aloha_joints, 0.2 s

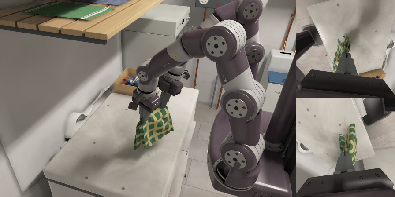R joints -22 7 -3 133 7 28 -54, 367 -53 234, 22 15 -96, -92 36 -15, 2. L joints -18 12 6 114 9 41 -101, 408 53 233, 10 -15 -98, 92 -37 15, 4. Torso joints 737. Base. Camera 162 770 812, 26 -80 -54, -95 -32 2
[-0.309, 0.209, 0.100, 1.984, 0.165, 0.711, -1.768, 0.05, -0.377, 0.126, -0.052, 2.314, 0.130, 0.496, -0.943, 0.03, 0.737, 0.000, 0.000, 0.000]

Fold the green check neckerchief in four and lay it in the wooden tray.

[-0.310, 0.183, 0.101, 2.009, 0.174, 0.700, -1.685, 0.07, -0.356, 0.139, -0.057, 2.284, 0.146, 0.537, -1.064, 0.00, 0.737, 0.000, 0.000, 0.000]
